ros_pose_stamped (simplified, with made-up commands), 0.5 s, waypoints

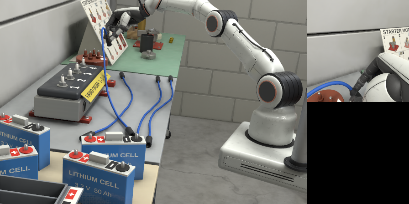R 902 -268 209, 31 48 -82, 92 -38 12, 5, tips 21 48 176, 22 85 179, 10 64 89, -14 61 79, -31 60 72. Base. Camera -115 1384 592, 39 -86 -34, -89 -44 9
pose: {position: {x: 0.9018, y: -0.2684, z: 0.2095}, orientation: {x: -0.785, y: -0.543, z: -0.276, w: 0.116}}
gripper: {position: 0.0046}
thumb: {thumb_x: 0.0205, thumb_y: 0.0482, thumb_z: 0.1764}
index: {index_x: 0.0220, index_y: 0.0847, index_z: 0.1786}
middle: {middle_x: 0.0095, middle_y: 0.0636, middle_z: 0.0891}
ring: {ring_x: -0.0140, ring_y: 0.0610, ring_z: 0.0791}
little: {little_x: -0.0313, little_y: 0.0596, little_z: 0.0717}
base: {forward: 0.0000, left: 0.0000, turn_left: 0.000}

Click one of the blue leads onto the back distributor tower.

pose: {position: {x: 0.9405, y: -0.2325, z: 0.2223}, orientation: {x: -0.772, y: -0.451, z: -0.388, w: 0.223}}
gripper: {position: 0.0000}
thumb: {thumb_x: 0.0269, thumb_y: 0.0857, thumb_z: 0.1612}
index: {index_x: 0.0292, index_y: 0.0468, index_z: 0.1620}
middle: {middle_x: 0.0093, middle_y: 0.0640, middle_z: 0.0884}
ring: {ring_x: -0.0142, ring_y: 0.0613, ring_z: 0.0789}
little: {little_x: -0.0305, little_y: 0.0590, little_z: 0.0718}
base: {forward: -0.0001, left: 0.0000, turn_left: 0.000}
